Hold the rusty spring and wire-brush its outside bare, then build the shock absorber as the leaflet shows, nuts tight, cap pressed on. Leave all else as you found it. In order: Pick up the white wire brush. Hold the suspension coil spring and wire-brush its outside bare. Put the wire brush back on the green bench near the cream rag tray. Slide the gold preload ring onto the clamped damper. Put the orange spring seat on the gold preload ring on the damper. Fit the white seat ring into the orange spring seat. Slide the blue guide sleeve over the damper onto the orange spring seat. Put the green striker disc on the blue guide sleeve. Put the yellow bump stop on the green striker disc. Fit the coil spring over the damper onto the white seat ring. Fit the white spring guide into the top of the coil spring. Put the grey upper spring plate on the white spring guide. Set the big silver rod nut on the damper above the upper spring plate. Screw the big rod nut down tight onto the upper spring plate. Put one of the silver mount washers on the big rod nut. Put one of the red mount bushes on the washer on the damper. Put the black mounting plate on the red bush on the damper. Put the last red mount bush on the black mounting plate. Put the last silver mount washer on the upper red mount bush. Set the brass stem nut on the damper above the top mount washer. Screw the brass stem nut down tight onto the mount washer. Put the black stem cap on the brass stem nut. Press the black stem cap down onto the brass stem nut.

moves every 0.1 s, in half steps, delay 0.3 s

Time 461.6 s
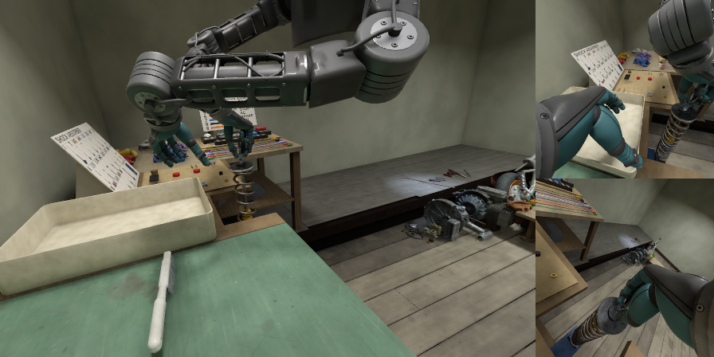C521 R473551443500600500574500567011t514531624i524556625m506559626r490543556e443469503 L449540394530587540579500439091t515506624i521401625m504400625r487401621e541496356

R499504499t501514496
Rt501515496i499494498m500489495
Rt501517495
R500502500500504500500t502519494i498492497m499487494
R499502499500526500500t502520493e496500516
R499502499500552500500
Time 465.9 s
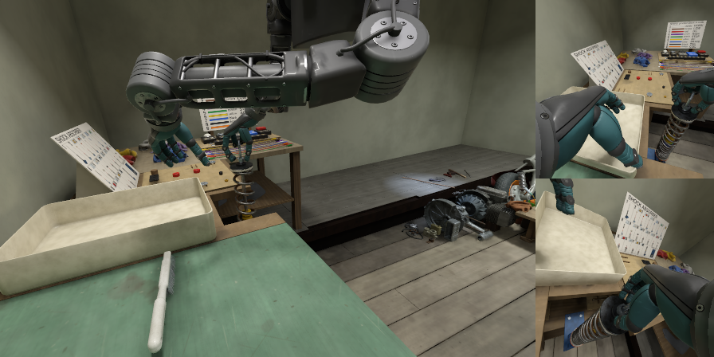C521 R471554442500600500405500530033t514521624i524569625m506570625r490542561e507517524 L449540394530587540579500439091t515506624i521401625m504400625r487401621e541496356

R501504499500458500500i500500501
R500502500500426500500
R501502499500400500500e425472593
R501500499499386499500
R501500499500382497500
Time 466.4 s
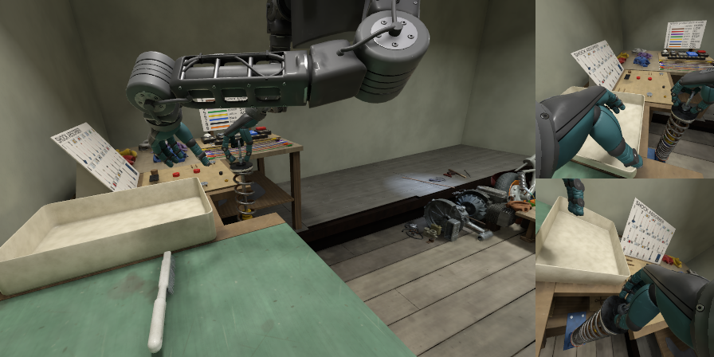C521 R471554442500600500401500516031t515523624i524570625m506570625r490540566e504517528 L450540394530587540579500439091t515506624i521401625m504400625r487401621e541496356

R503500500500382497500e399430574
R504500499499382499500
R500498500499388499500
R500498500497398497500
R500498500499404496500
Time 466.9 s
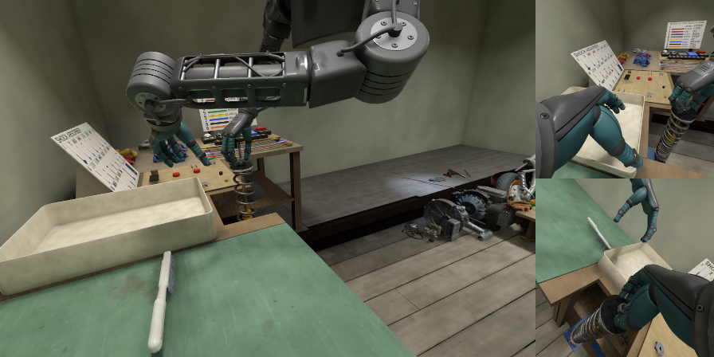C521 R472554441500600501444501417031t515523624i524570626m506570625r490540566e476500553 L450540394530587540579500439091t515506624i521401625m504400625r487401621e542496356

R500500500500408497500
R500498500499412499500
R500498500499412499500e441452446
R500500500501410499500
R500498500501408499500
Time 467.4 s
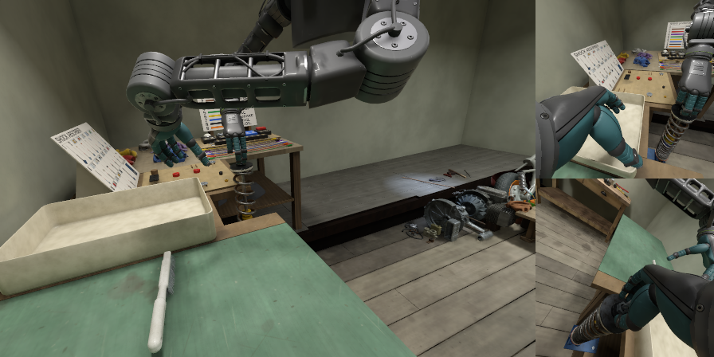C521 R473554441499600500532500405031t515523624i524570626m506570625r490540566e455483549 L449540394530587540579500439091t515506624i521401625m504400625r487401621e541496356

R503498500501400499500
R501500501501388499500
R499500501501382499500e486490391
R499498501501382499500
R497498503500400500500
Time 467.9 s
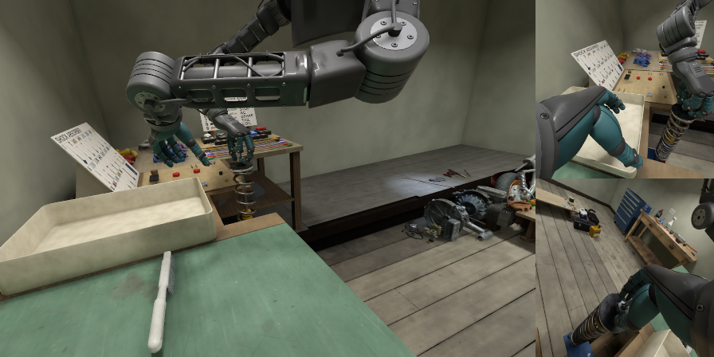C521 R473554442499600500594501465031t515523624i524570626m506570625r490540566e446479529 L449540394530587540579500439091t515506624i521401625m504400625r487401621e541496356

R499500501501422501500t500503500i500495500m500497500
R499500501501454501500t500504500i500494500m500495500
R499500499501482501500t500504500i500494499
Rt500504500i500494499m500495500
Rt500504500i500494500m500495500
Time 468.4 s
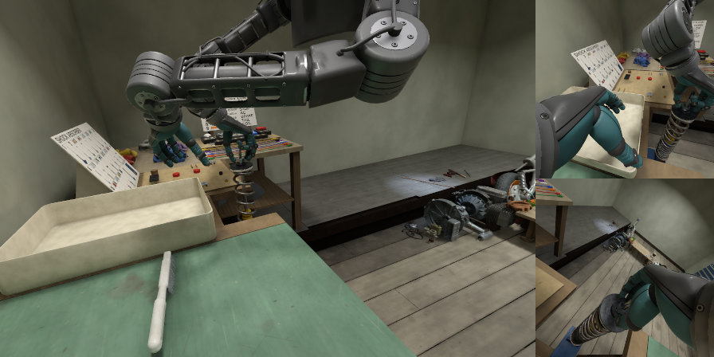C521 R473554442500600500586500552028t515525624i524567626m506568625r490540566e446476509 L449540394530587540579500439091t515506624i521401625m504400625r487401621e541496356

Ri500496500m500495500
Rt500504500i500501500m500495500
R500500500t500504500m500501500
Rt500502499i500498499m500498499
Rt501509497i499493498m500495497r500500498
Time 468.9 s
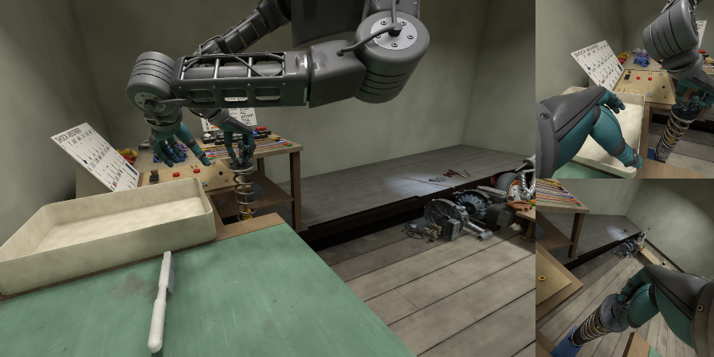C521 R473554443500600500584500555016t515530624i524560626m506562626r490540566e446476508 L449540394530587540579500439091t515506624i521401625m504400625r487401621e541496356

Rt501515495i498490497m500490496r500500497
Rt502518494i498490497m500489495
R500500500500502500500t501516495i499493498m499491496r500500497
R500500500500522500500t501512496i499496499m499493497r500500497e496498516
R501500499500550500500
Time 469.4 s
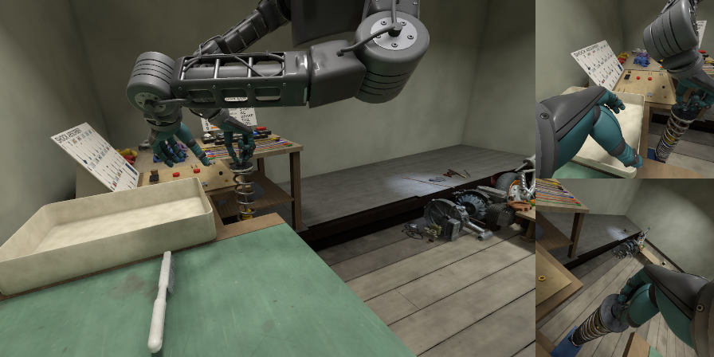C521 R473554443500600500584500554012t515532624i523558624m506561625r490541564e446476508 L449540394530587540579500439091t515506624i521401625m504400625r487401621e541496356

R503500497500580500500r500500497
R503500497497602500500t500511497e502512593
R501500496497614500500
R500502494500618500500m500494498r500501498
R500502494500614500500t499514496i499494498m500493497r500501498
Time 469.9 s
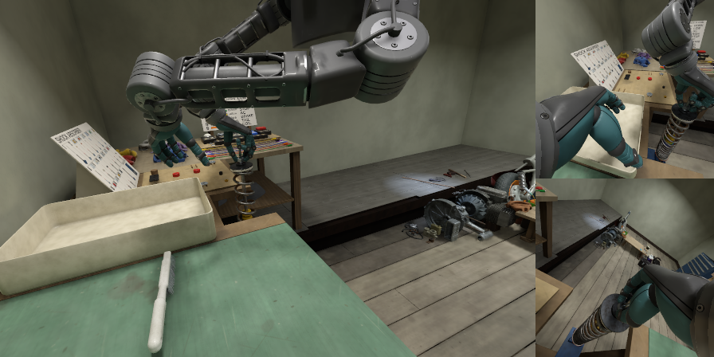C521 R473554442500600501599500512012t516532624i523558625m506560625r490541560e445478522 L449540394530587540579500439091t515506624i521401625m504400625r487401621e541496356

R500500494497606500500t499516495i499493498m500492497e532516587
R500500492497600500500t499518494r500501499e559546580
R499502493499594501500r500501499e577564567
R499502493499592501500
R497502494499594501500r500501499
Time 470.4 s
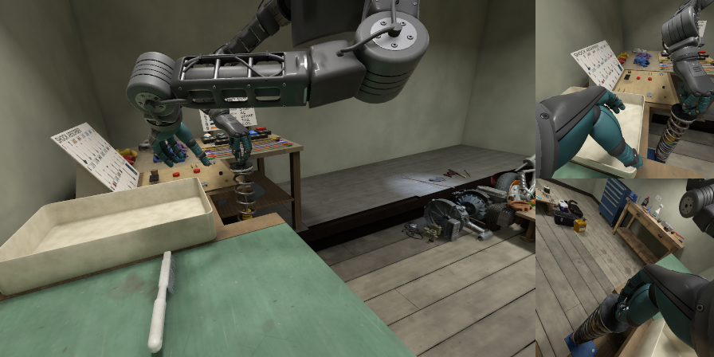C521 R473554442500600501561500421011t516532624i524557625m506560625r490542557e454484547 L449540394530587540579500439091t515506624i521401625m504400625r487401621e541496356

R496502493499598501500
R496502493500604503500
R494502494500610503500
R494500494500616503500
R493500496501620501500
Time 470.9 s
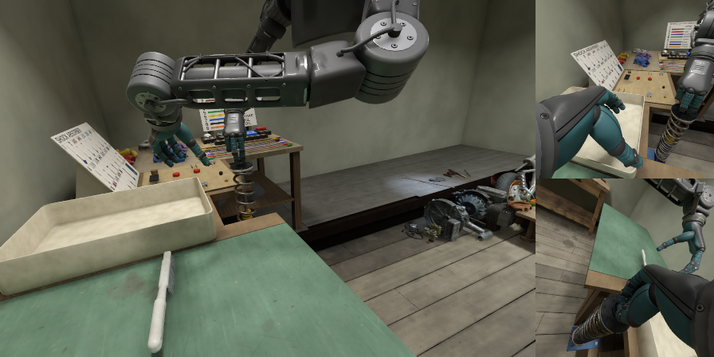C521 R473554442501600500477500403011t515531624i524556625m506559625r490543556e476500555 L450540395530587540579500439091t515506624i521401625m504400625r487401621e541496356

R493500499501620501500
R494500500503620503500e600542394
R494500500503608503500
R496500501503588503500
R497500503504558501500
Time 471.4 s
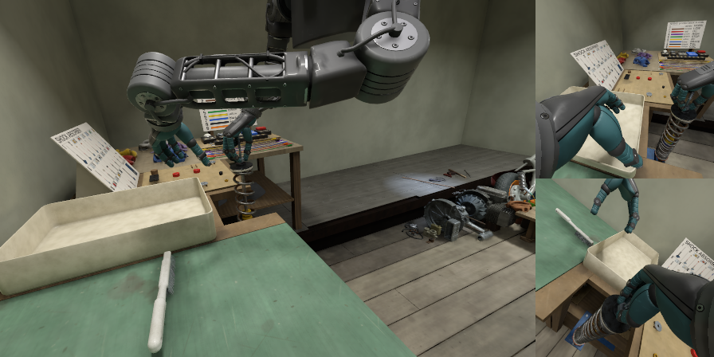C521 R472554442501600499403501475011t515531624i523555624m506559625r490543556e506516537 L450540394531587540579500439091t515506624i521401625m504400625r487401621e541496356

R499500501503526500500
hold
hold
hold
Rt501510497i500499499m500496498
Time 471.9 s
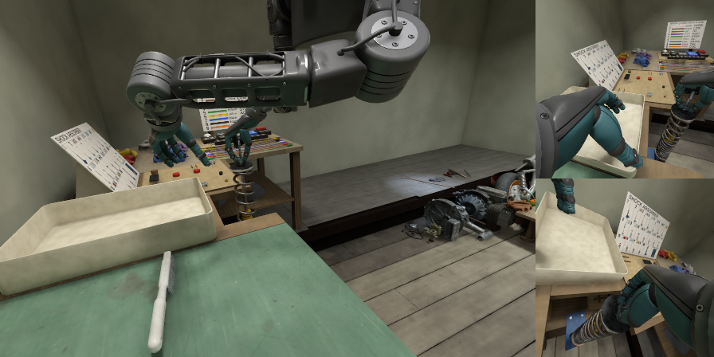C521 R472554442500600499405500530011t514531624i523555624m506560625r490543556e515518524 L450540394530587540579500439091t515506624i521401625m504400625r487401621e541496356

Rt501500500i500500501m500499500
Rt500498500i500502500m500502500
Rt500496500i500504500m500504500
R500500500t500493500i501513500m500510500r500499502
Rt500493500i500512501r500498506
Rt501496500i500509501r500497507
Rt501500500r500498506
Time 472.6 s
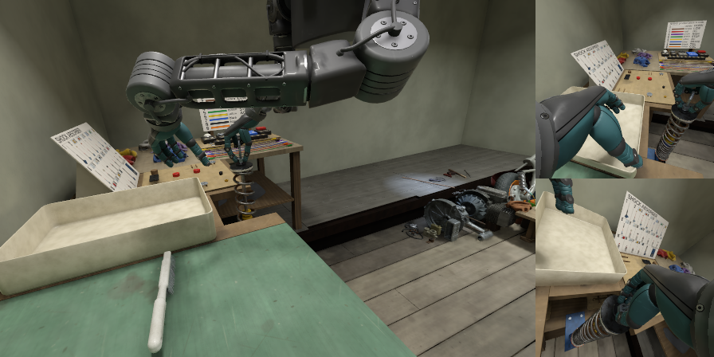C521 R471554442500600500405500531018t514527624i523558624m506562625r490543556e515518523 L449540394530587540579500439091t515506624i521401625m504400625r487401621e541496356

Rr500499505
Ri500501500
R501500499500486500500t500501500
R501500499500462500500e473498538
R500500500500436500500
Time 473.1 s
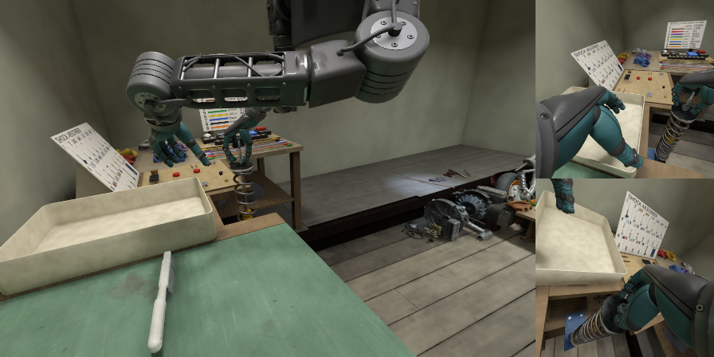C521 R471554442500600500405500530031t515523624i524569625m506570625r490540565e515518523 L449540394530587540579500439091t515506624i521401625m504400625r487401621e541496356

R497500500500412500500e434484587
R500502497500396500500
R501500499500392500500e407458591
R501500499499392499500
R501500499500390497500
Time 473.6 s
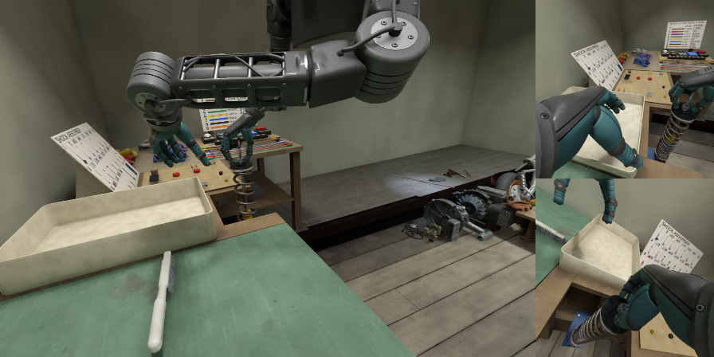C521 R471555441500600501406500466031t515524624i524570625m506570625r490540566e501515541 L449540394530587540579500439091t515506624i521401625m504400625r487401621e541496356

R501500499500392497500
R500498500499394499500e389426521
R500498500497398497500
R499498501500404497500
R500500500500408497500
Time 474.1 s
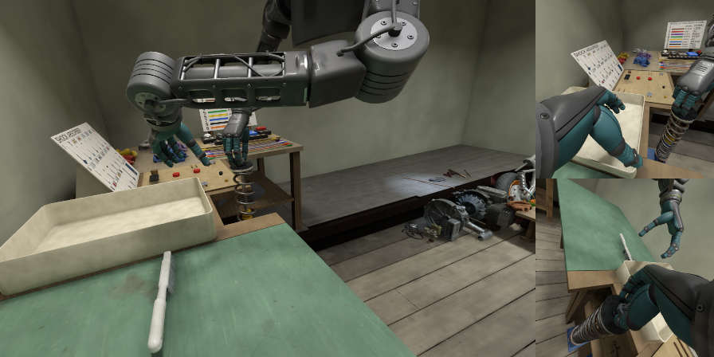C521 R473555441499600501479501402031t515524624i524570625m506570625r490540566e474498555 L450540394530587540579500439091t515506624i521401625m504400625r487401621e541496356

R500500500500408497500
R500498500500406497500
R500498500500402497500
R501498501500396497500
R501498501501390499500e471488405
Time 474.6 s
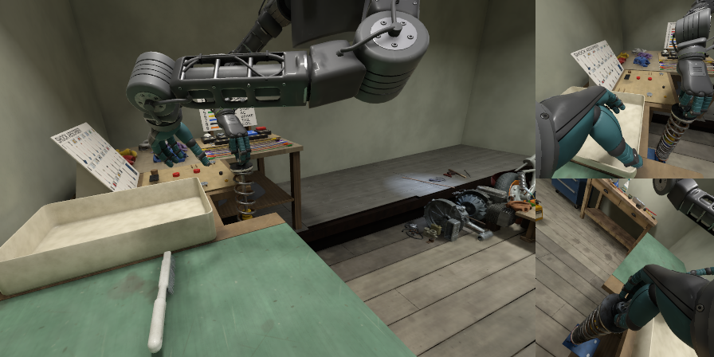C521 R473555442499600500562501421031t515524624i524570625m506570625r490540566e454485546 L449540394530587540579500439091t515506624i521401625m504400625r487401621e541496356

R500500500501390499500
R499500501501390499500
R499498501501390501500
R499498501501406501500e491474414
R497498500503426500500t500502500i500497500m500498500
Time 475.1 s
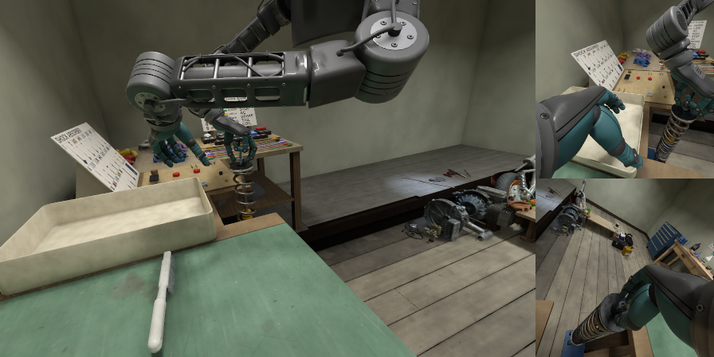C521 R473555442500600499600500510031t515524624i524570625m506570625r490540566e448482522 L449540394530587540579500439091t515506624i521401625m504400625r487401621e541496356

R497500500503454500500t500505500i500495500m500495500e496482456
Ri500495500
R501500501500496500500t500504500i500495500m500495500
Rt500504500i500495500m500495500
Rt500504500i500495500m500495500
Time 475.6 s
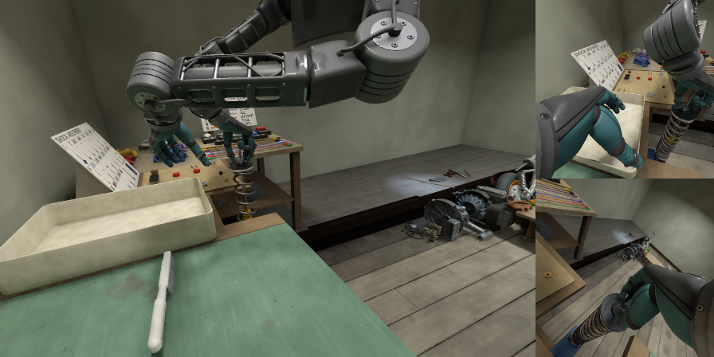C521 R473555442500600500579500562023t515528624i524565625m506566625r490540566e447477507 L449540394530587540579500439091t515506624i521401625m504400625r487401621e541497356

Rt500504500i500494500m500495500
Rt500499500i500494500m501500500
Rt500501500i500498500m500499500
Rt500509498i499497499m500495498r500500499
Rt501514496i499496498m499493497r500500497
